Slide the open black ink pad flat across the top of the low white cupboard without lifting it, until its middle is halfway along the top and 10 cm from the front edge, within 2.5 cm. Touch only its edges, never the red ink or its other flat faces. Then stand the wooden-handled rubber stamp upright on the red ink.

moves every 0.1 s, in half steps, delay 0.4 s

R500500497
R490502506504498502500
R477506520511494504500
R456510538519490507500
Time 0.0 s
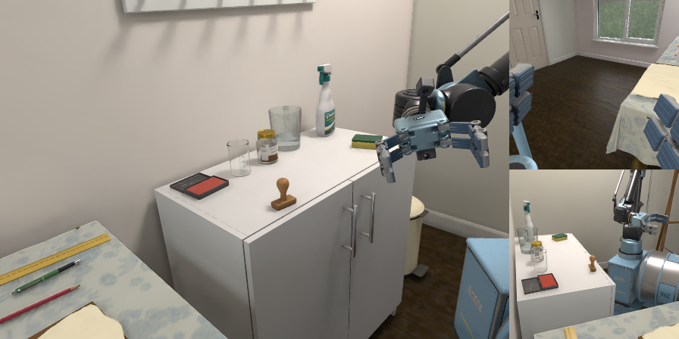C523 R564555378475507403407525526120

R439516552528486511500
R427518562534484513500
R425518567534482513500
R425518567534482513500
R425520567534484513500
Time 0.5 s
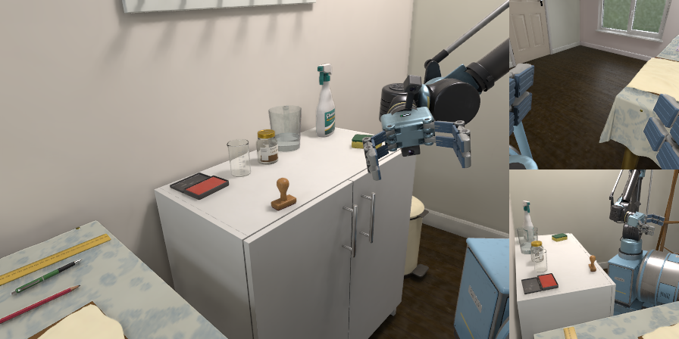C523 R559557384479515403405519524120

R427520565537484513500
R425520567537484513500
R424520565536482514500
R423520566536482514500
R424520568536484514500
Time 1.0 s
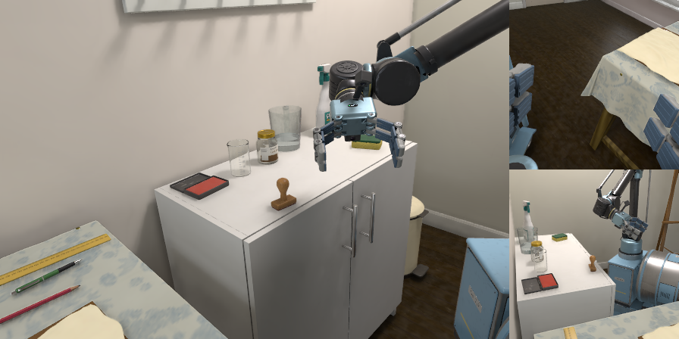C523 R539562403491544411401501510120

R424520568536484514500
R425520567536484514500
R425520567536484514500
R425520567536484514500
R424522565537484513500
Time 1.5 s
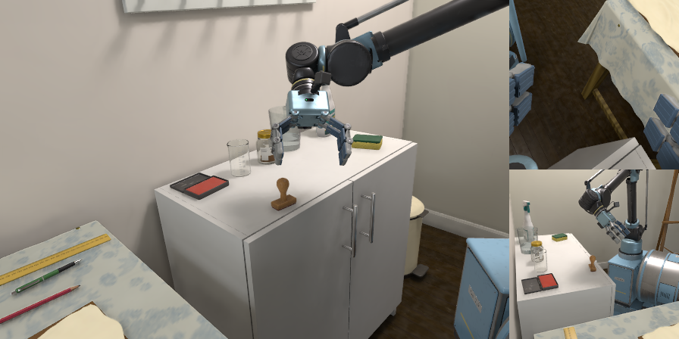C523 R522566419497566425401490495120

R424522565537482513500
R424522565536482514500
R424522568536484514500
R425524567537484516500
R424524565537484516500
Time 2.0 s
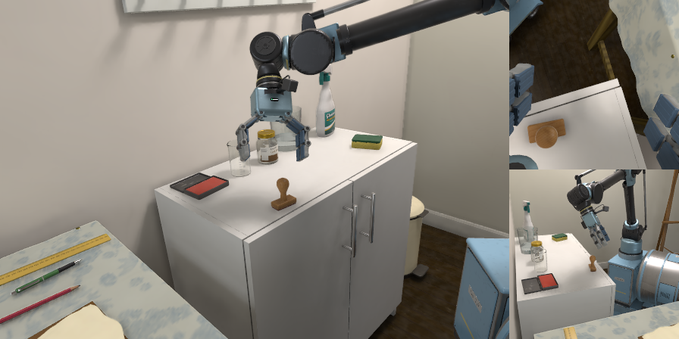C523 R503571437498585448404484476120

R424524565537482516500
R424526565536482514500
R425528567537482516500
R425530567537484516500
R427530565537484516500
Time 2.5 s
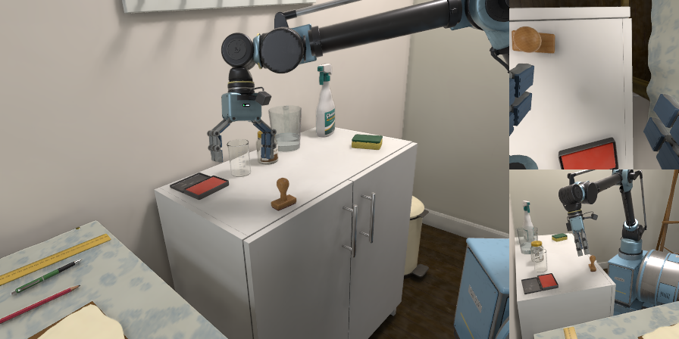C523 R485577455494597475411483457120

R427534562537482516500
R429538561537482516500
R435542556533484514500
R444544548530486514500
R459540532525488510500
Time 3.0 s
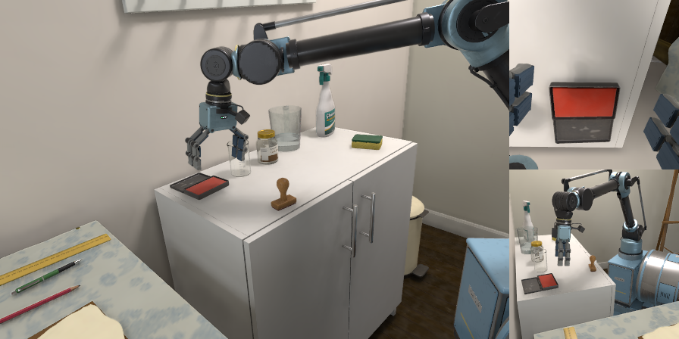C523 R465585474483598506422491438120

R477532517518492508500
R488520505510496505500
R494508500505498503500
R497500497
hold
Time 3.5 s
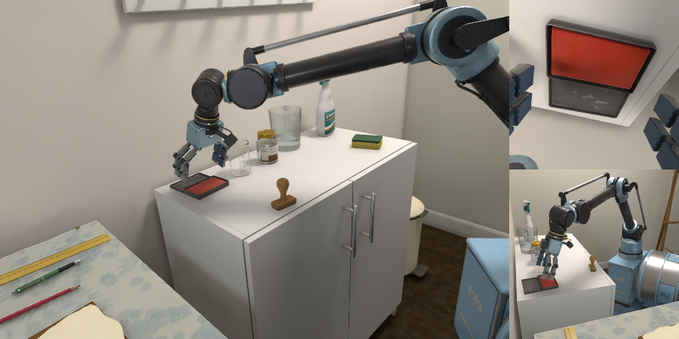C523 R453595486473593525431500428120

hold
hold
hold
R499500496
hold
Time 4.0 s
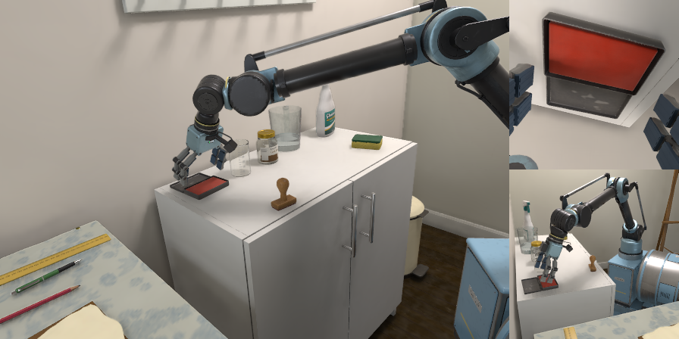C523 R452596486472592527431500427120

hold
hold
R500510506
R499522511
R496532514498500501500
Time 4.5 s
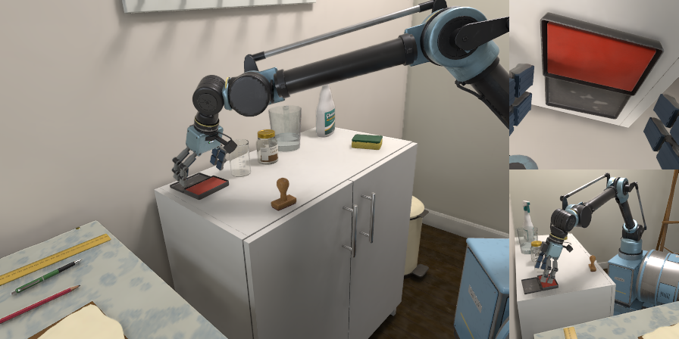C523 R452596486472592527431500427120

R494532508
R494524505
R497516503
R498506501
hold
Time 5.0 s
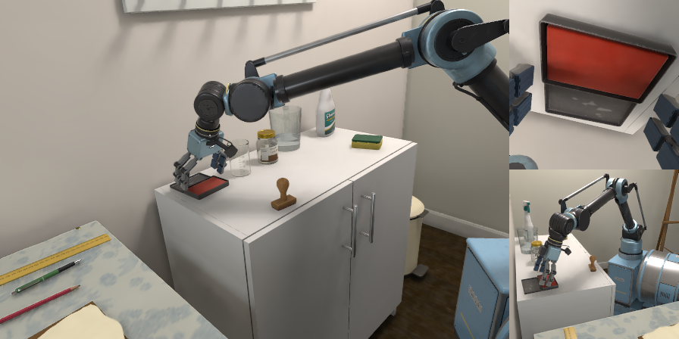C523 R451602488471592527431499427120

hold
R499500498500502500487
hold
hold
hold
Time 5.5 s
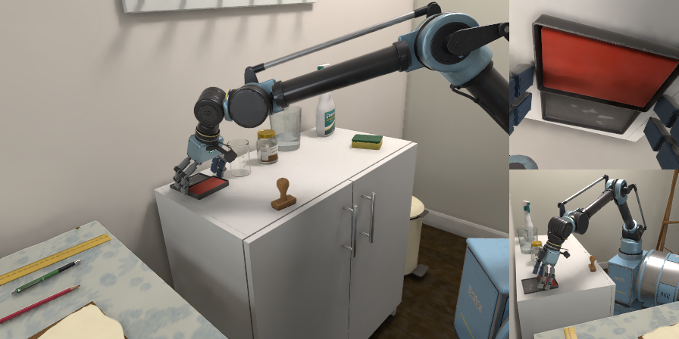C523 R451604489471592527431499427120

hold
hold
R508500491500498500490
R516502481500494500500
R528502468500490500500
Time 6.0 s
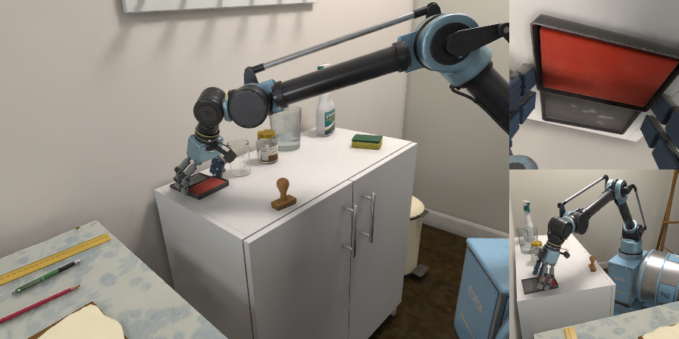C523 R451604489471592527431499428114

R541502459500486500500
R561502451500480500500
R575500452500474500500
R584500457500472500500
R589500463500476500500
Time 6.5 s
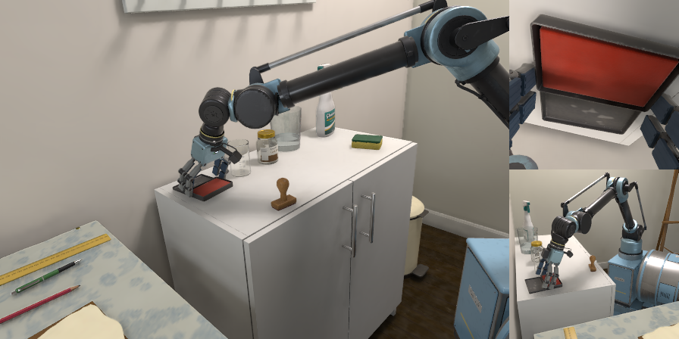C523 R455604485470592525434499425114

R592500472502484499500
R591500480
R583500492499512498500
R572500501499528498500
R557500509500538497500
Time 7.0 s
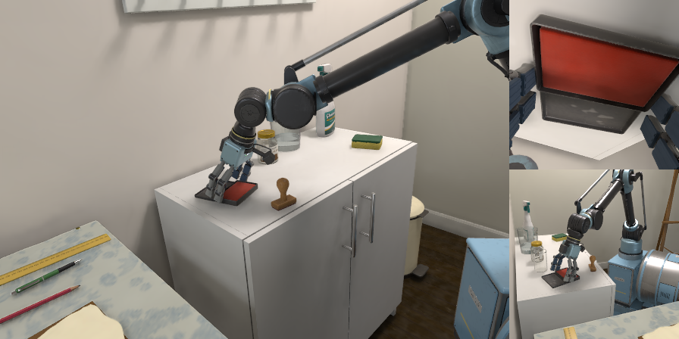C523 R477604474465592519452499412114

R548500516500540497500
R552500530499538498500
R561500543499532498500
R571500552499520498500
R577500553
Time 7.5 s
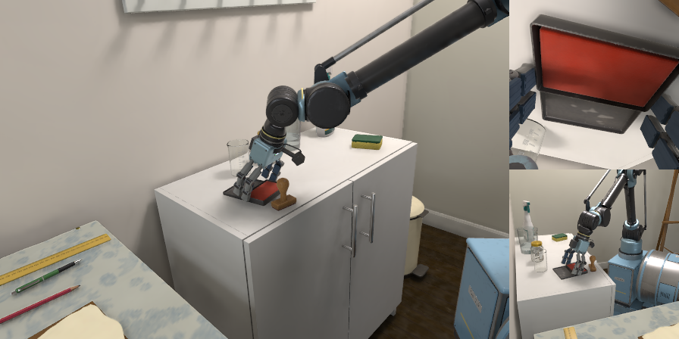C523 R493605474469592525437499422114

R581500549
R582500546500498500500
R582498543500496500500
R583498542
R582498538502498499500
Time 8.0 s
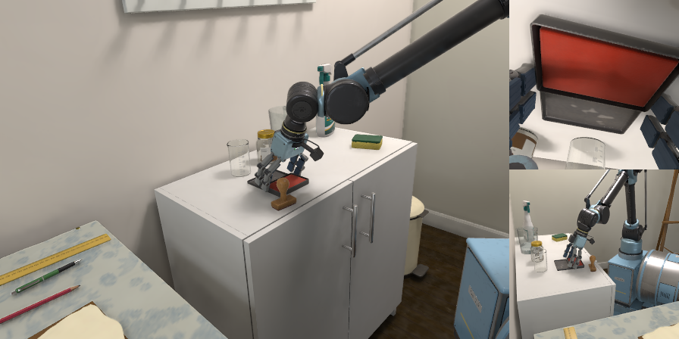C523 R510605485474592530424499435114

R575498533502498499500
R563498528
R551498522
R536498514
R523498509
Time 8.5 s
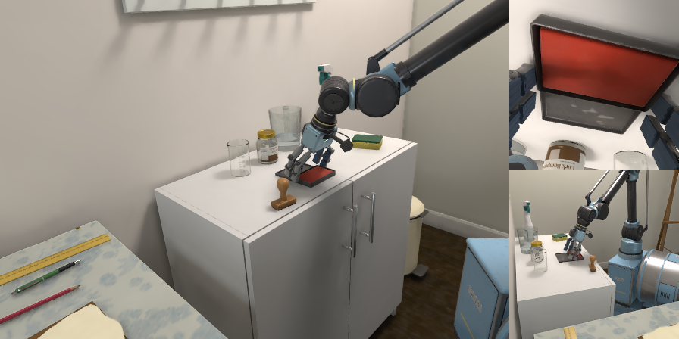C523 R531605496473592529426499433114

R510498505
R503498500
hold
R500498497500498500500
hold
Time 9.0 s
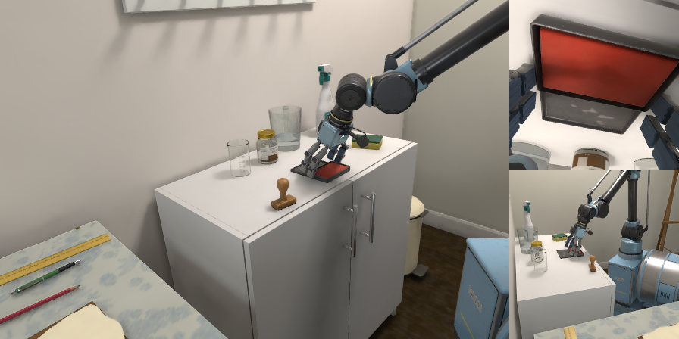C523 R542605501473592529426499433114

hold
hold
R499500498500500500510
hold
hold
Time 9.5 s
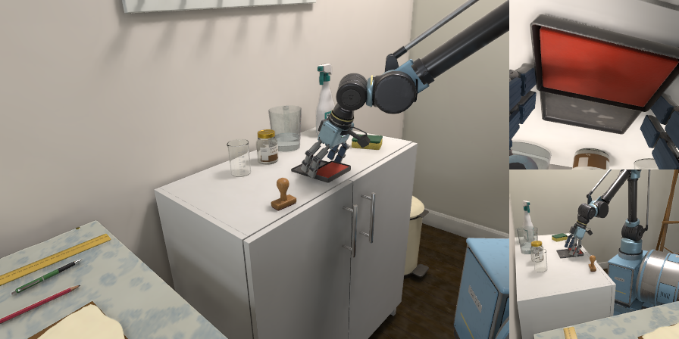C523 R542605501473592529426499432114

R500498497
R500492497
R500482494
R503466492
R504446486
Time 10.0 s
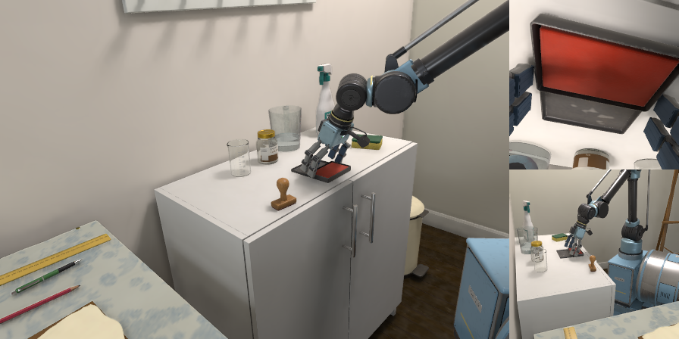C523 R542605501473592529426499432120

R498432473500496500500
R485426455500490497500
R472432437500482497485
R459440422499478498500
R453452414497476500471
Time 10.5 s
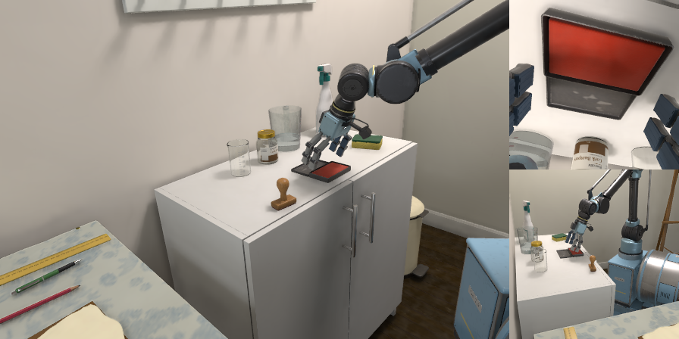C523 R542595498473592528427499432120

R447462411499474498500
R445474408499474498478
R444484403499474498500
R445492405497476500487
R446498409497476500500
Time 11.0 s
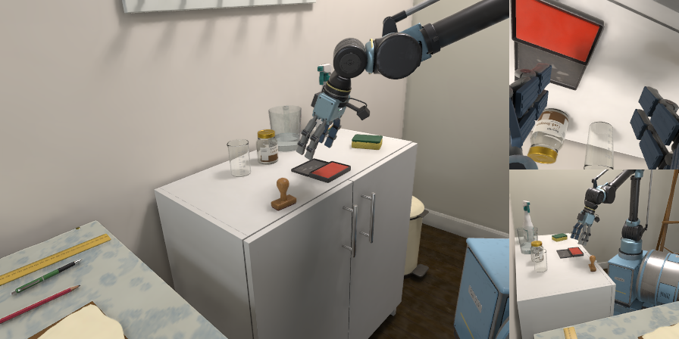C523 R534582482470593523439500421090

R451506418497478500500
R459512430499480498500
R470514449497486500500
R479510466498490501500
R487506482498494501500
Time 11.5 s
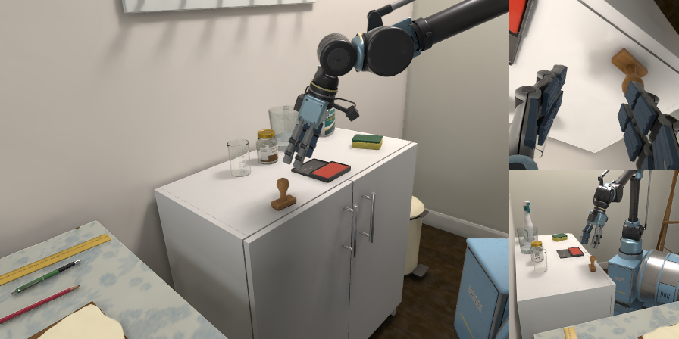C523 R519579458467593515458500409066

hold
hold
R500500497
hold
R500502497
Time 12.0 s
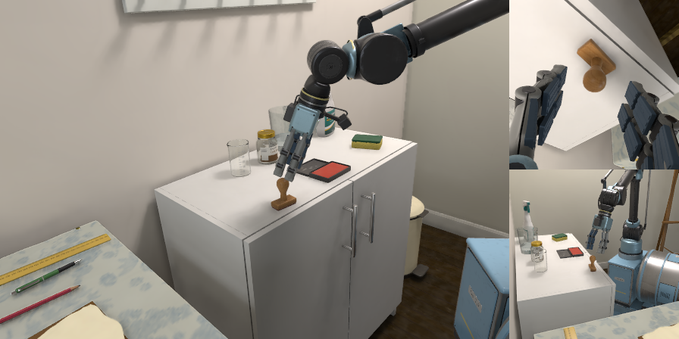C523 R514581450466593512466500406066

R496510498
R492520499502500499493
R486534502
R484542503502500499489
R485540505
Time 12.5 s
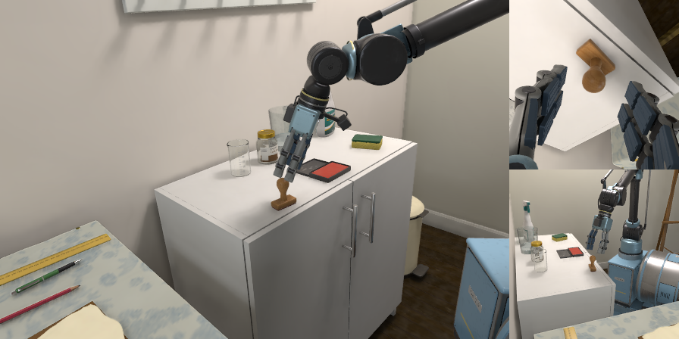C523 R514581450466593512466499406066

R489532502500500500497
R493522501
R494514500
hold
hold
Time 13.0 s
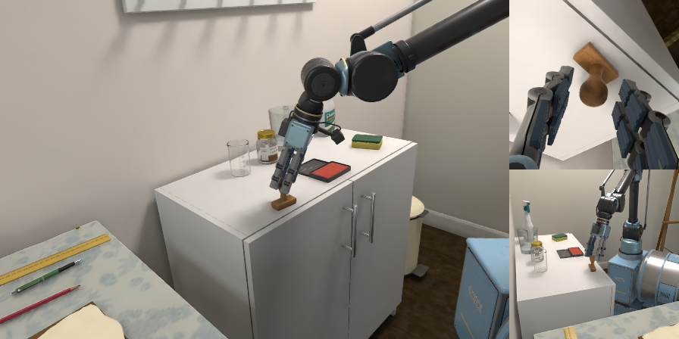C523 R511590451467594512466500406051

R502500499500500500460
R500500497500500500460
R500500497500500500460
hold
hold
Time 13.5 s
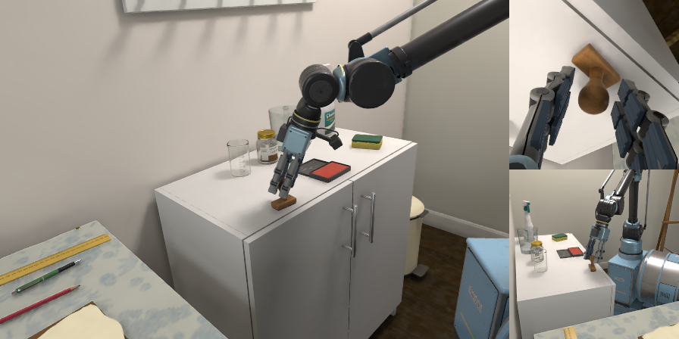C523 R510593452467594512466500406047

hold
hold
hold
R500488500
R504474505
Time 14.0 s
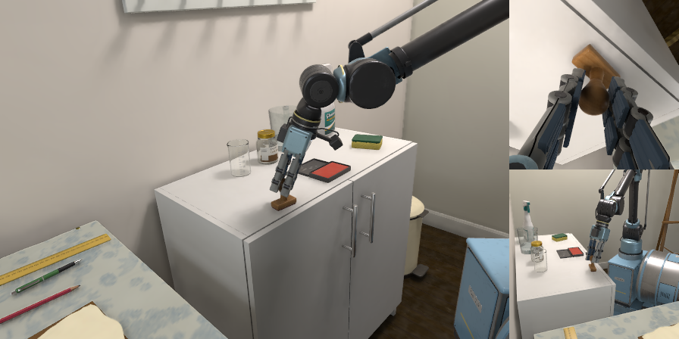C523 R510593452467594512466500406028

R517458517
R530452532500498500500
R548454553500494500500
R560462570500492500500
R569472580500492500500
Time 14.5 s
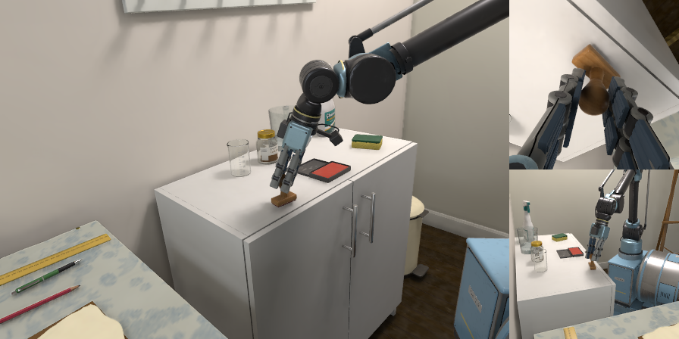C523 R511590452467594512466500406028

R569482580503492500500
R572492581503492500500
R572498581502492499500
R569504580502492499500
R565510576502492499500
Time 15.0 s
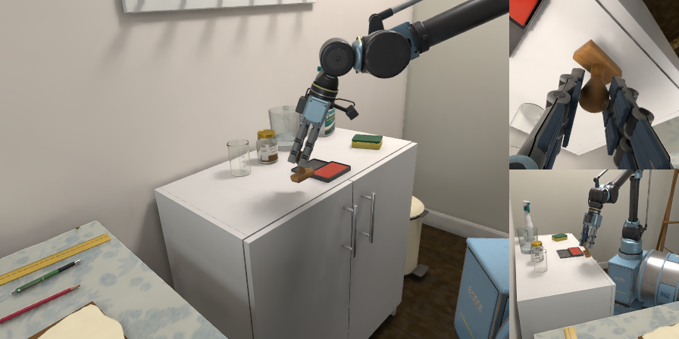C523 R525581468466594509471499404030

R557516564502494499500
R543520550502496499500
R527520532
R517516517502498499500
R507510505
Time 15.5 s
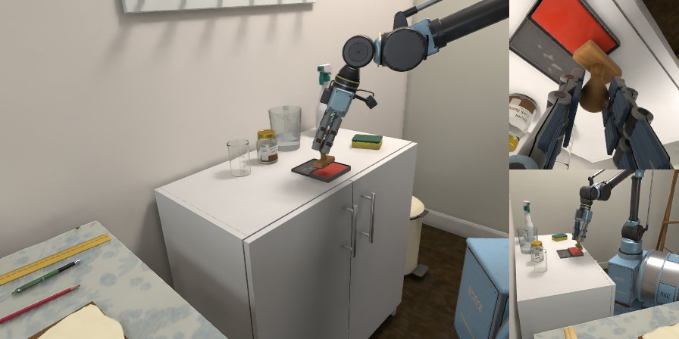C523 R542582489465594507478499402028

hold
hold
hold
R502502499502500506500
R503506497503500510500
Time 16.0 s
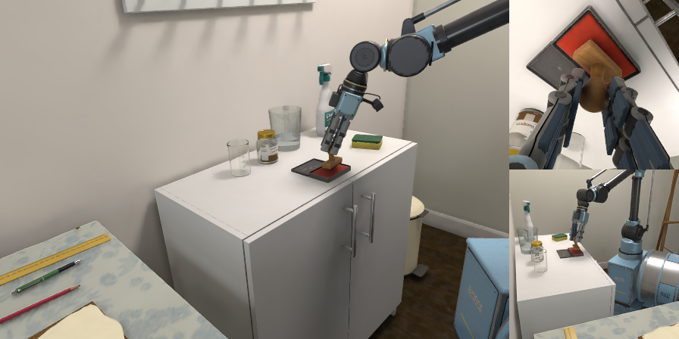C523 R548586495466594507480500402028

R503510497505502515500
R500512497505502515500
R502510496503502513500
R500506497502500509500
R500502497
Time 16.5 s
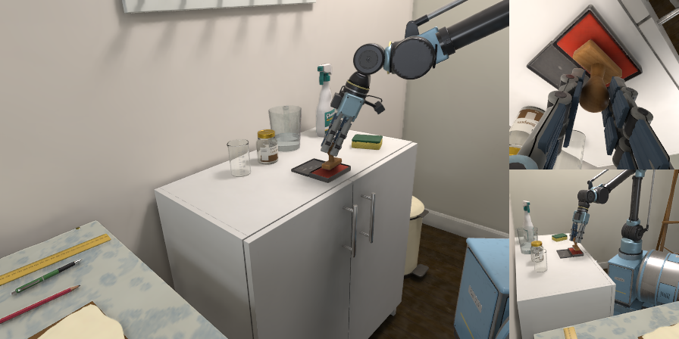C523 R548587495461592508480501402028

hold
hold
R499498498500500500532
hold
hold
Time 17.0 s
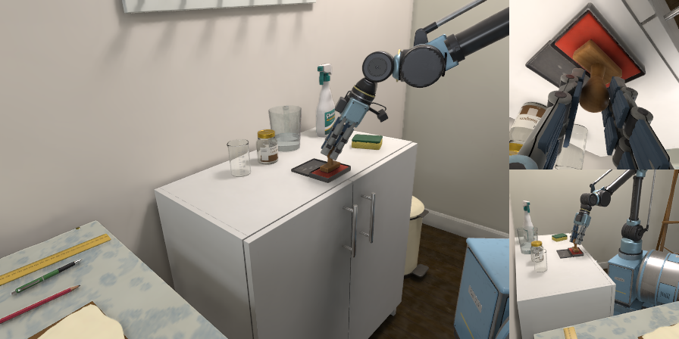C523 R548589495454588510480501402028

hold
hold
hold
R503494497
R509484495
